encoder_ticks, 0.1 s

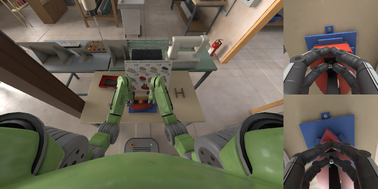R joints -14 -13 49 69 138 131 -25, 457 -78 92, -3 9 -100, -99 13 4, 0, tips 18 -5 146, 18 8 146, -18 12 146, -18 -10 146. L joints -13 -7 37 78 132 139 -46, 457 90 93, -4 -8 -100, 99 -13 -3, 0, tips 18 5 146, 18 -8 146, -18 -11 147, -18 11 147. Torso joints 848. Base. Head 0 60. Camera 100 1 827, 50 0 -87, 0 -100 0
1886,1895,2605,2829,3615,3540,1764,0,18,-5,146,18,8,146,-18,12,146,-18,-10,146,1903,1965,2463,2937,3552,3630,1525,0,18,5,146,18,-8,146,-18,-11,147,-18,11,147,848,0,0,2048,2048,2732

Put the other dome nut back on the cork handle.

1869,1862,2548,2943,3633,3493,2121,0,18,-3,145,18,5,145,-18,7,144,-18,-5,144,1908,1981,2497,2863,3573,3617,1218,0,18,3,145,18,-4,144,-18,-3,144,-18,2,144,847,0,0,2048,2049,2731
